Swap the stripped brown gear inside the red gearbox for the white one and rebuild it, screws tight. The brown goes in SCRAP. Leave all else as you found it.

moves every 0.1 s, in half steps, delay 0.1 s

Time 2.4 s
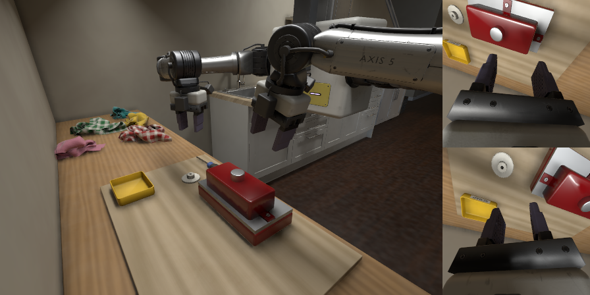C523 R473555416500600499595500470037e446515494 L516544366482594527554533422058e591512309

R511538574500442500500 L417514581525500517500
R513538574500442500500 L417512581527500518500e428532521
R514540573500442500500e507514573 L418512579527500518500
R511544569500444500500e510510566 L421512578525500517500
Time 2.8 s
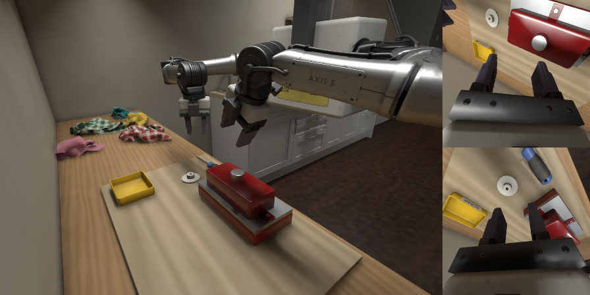C523 R476563431500600500599500511037e447519509 L499546382471585543549552430058e576518314

R510554564500450500500 L423510575523500516500
R509568557501456498500 L428510569521500516500
R510576546501464498500 L446508551516500513500
R507576535500472500500 L465506533511500510500
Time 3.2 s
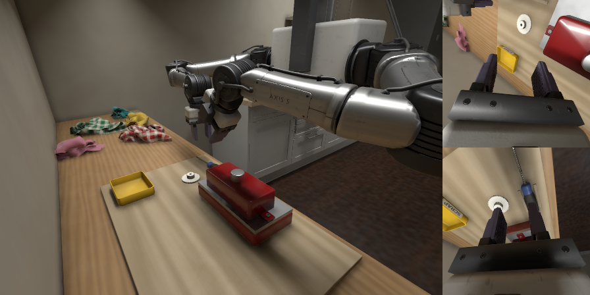C523 R477575443500600500590500544037e449524521 L484548397462574556542567439058e563526320

R505560525500480500500 L484502514
R502542517500486500500 L494500503
R501520507 L498500499
hold
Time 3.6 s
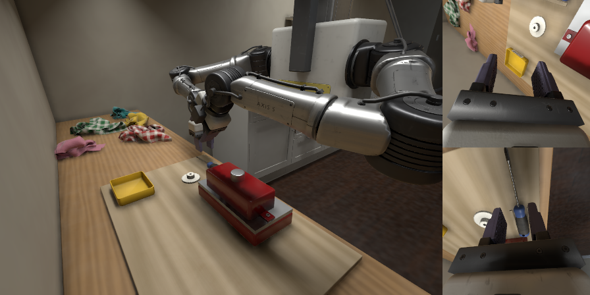C523 R478586448500600500583500556037e451528525 L481549400460571558540571441058e562527321

R500500500
R500500500
hold
R500508500
R498516499500498500500
R498530499
